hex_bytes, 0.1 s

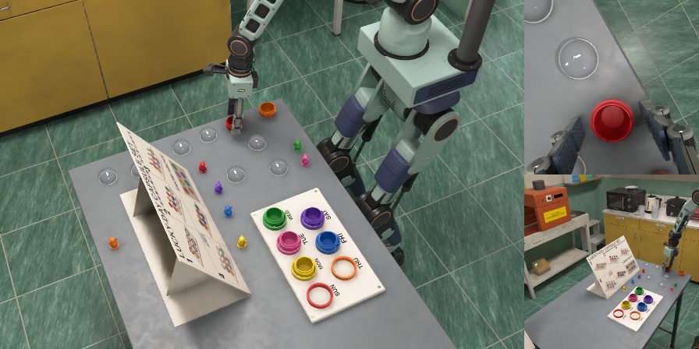R -84 1323 1264, -12 99 -3, -18 0 98, 68. Base. Camera 2160, 0 78 62, 100 0 0

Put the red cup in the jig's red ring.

800800800800800800B3E800800800
